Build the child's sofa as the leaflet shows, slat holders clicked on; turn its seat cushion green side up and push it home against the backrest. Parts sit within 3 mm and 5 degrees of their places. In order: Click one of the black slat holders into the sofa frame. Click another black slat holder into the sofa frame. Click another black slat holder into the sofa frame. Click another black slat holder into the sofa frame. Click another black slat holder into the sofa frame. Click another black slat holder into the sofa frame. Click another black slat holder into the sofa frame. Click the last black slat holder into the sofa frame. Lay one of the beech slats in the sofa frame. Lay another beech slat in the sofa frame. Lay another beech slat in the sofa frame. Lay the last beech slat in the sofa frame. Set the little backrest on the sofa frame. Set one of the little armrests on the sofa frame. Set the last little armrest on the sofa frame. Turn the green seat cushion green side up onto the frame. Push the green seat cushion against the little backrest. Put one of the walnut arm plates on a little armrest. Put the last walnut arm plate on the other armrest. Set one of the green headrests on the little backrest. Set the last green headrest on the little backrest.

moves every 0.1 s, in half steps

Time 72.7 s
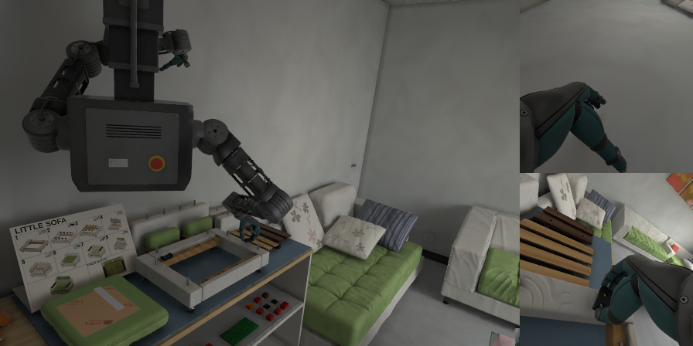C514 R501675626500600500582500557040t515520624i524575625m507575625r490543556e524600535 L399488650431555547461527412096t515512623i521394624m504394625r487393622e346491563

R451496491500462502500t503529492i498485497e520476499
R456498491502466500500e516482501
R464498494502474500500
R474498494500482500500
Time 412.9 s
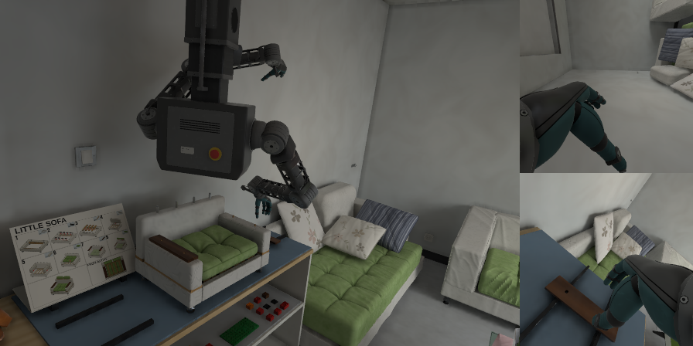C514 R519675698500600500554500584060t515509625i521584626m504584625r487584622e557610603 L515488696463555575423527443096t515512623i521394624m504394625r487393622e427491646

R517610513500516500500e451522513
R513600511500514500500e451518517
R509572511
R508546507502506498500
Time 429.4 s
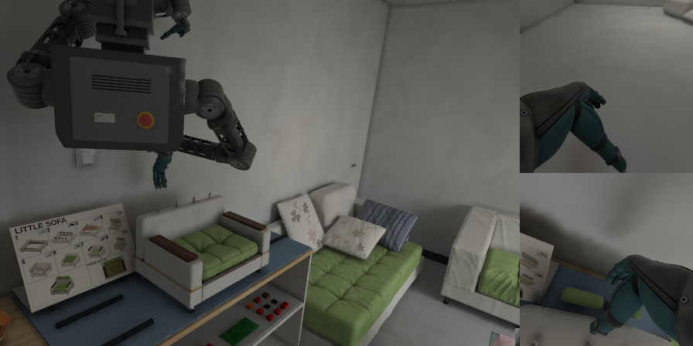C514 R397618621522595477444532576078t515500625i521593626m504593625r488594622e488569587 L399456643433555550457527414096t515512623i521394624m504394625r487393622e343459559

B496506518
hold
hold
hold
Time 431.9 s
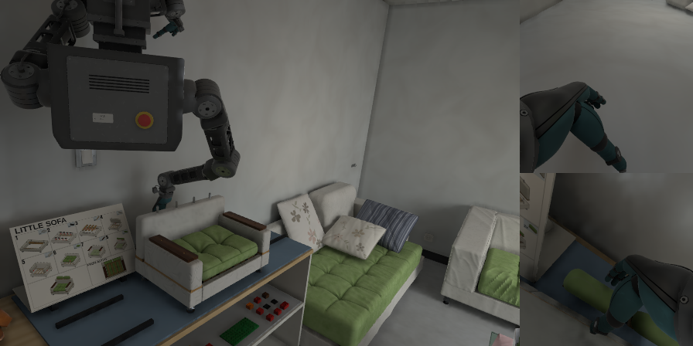C514 R401667625534590473430544556078t515500625i521593626m504593625r488594622e474577583 L394456642432555548460527412096t515512623i521394624m504394625r487393622e340459556

R498546506e470506502
R500560504
R500568502
R500564498
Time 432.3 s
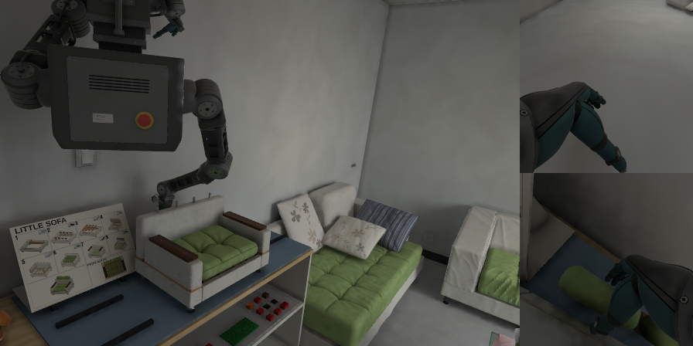C514 R401680626535590472431545557078t515500625i521593626m504593625r488594622e466579582 L394456642432555548460527412096t515512623i521394624m504394625r487393622e340459556

R502548498
R502530500
R500514502
hold
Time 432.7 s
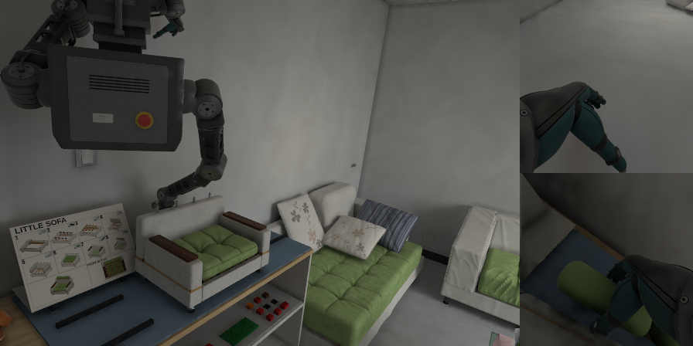C514 R401685626535590472431544557079t514500624i521593626m504593625r488594622e461580581 L394456642432555548460527412096t515512623i521394624m504394625r487393622e340459556

hold
Rt501500500i500495500m500494500r500495500
Ri500489500m500488500r500489500
Ri500489500m500488500r500489500
Ri500489500m500496500r500488500
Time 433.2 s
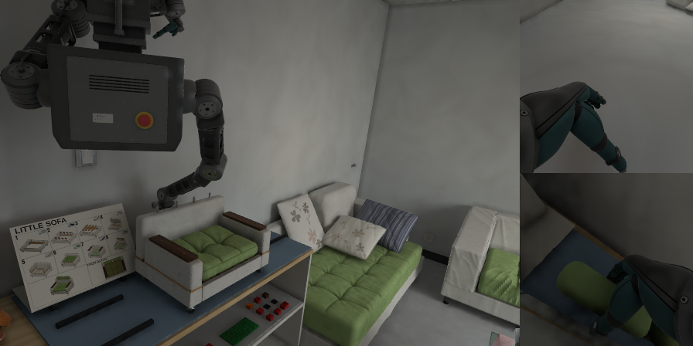C514 R401685626534590472431544557073t515499624i521587626m504587625r488586622e461580581 L394456642432555548460527412096t515512623i521394624m504394625r487393622e340459556

Rt500519501i500496500r500499500
Rt501537498i500489499m500495499r500498500
Rt502550493i499482498m500491498r500501500
Rt501544493i499479497m500489497r500493499
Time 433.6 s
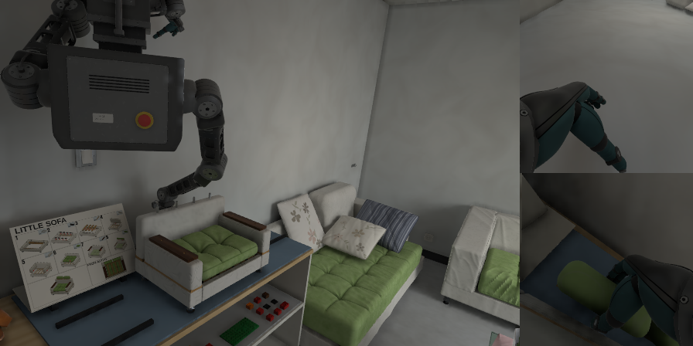C514 R401685626534590472431544557063t516507624i521585626m504585625r488584622e461580581 L394456642432555548460527412096t515512623i521394624m504394625r487393622e340459556

Rt501541492i499473495m500483496r500491499
Rt501537493
Rm501483497r501491499
Rr501491499
R500500500
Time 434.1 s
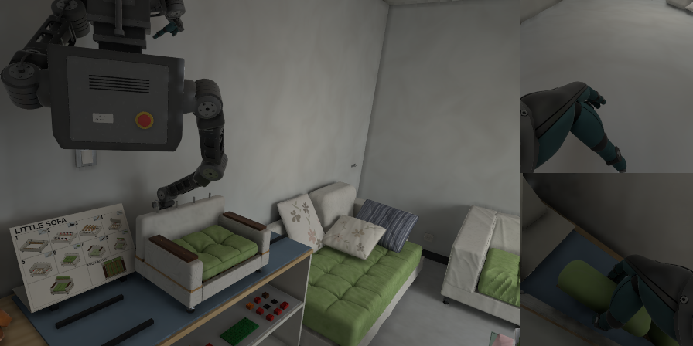C514 R401684626534590472430544557059t516511623i521584626m504585625r488583622e462580581 L394456642432555548460527412096t515512623i521394624m504394625r487393622e340459556

R500490500
R502472500
R502450498500500500500
R502426498t501533493r500490498
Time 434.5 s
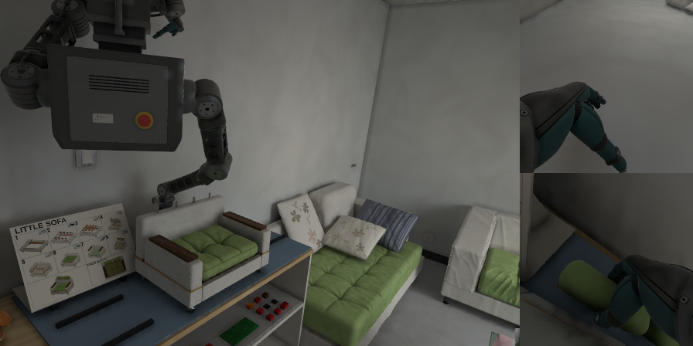C514 R401679626534590473431544557055t516514623i520583625m504584626r488582622e466579582 L394456642432555548460527412096t515512623i521394624m504394625r487393622e340459556

R500406498
R502394498e557470518
R502388496
R502388496
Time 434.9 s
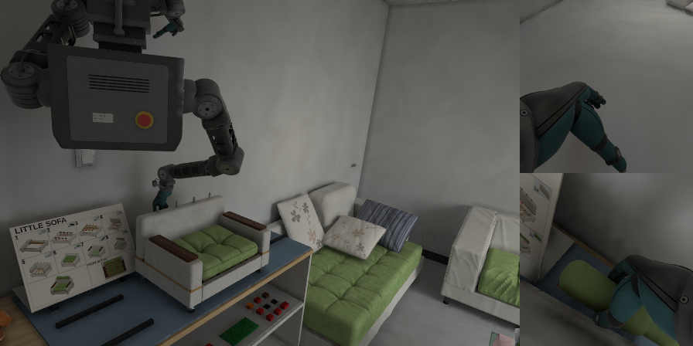C514 R402656625534590473430543557055t516514623i520583625m504583626r487582622e477574585 L394456642432555548460527412096t515512623i521394624m504394625r487393622e340459556

R503388492
R505388490500500502500
R507390484t500533493
R514396475502500502500
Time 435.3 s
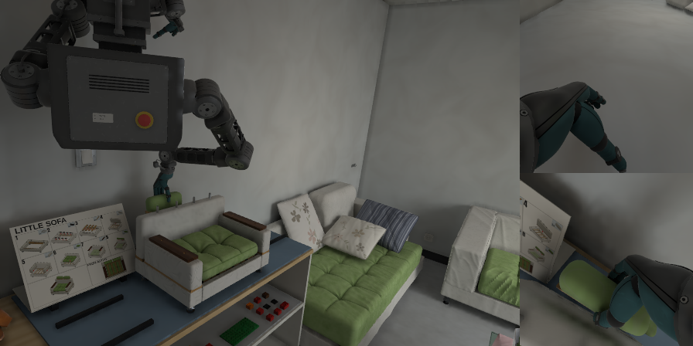C514 R403634622533591474430542557055t516514623i520583625m504584626r487582622e486569587 L394456642432555548460527412096t515512623i521394624m504394625r487393622e340459556

R518400465502498502500
R525414454502498504500e556468496
R530432440504500506500
R532454436504500506500
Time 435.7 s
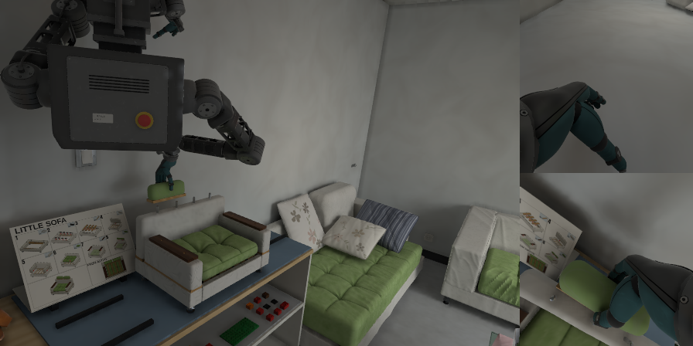C514 R408618612530593477428537558055t516514623i520583625m504584626r487582622e497563585 L394456642432555548460527412096t515512623i521394624m504394625r487393622e340459556

R530474440504500506500
R523492455
R516504469502500502500t499533493
R507506484
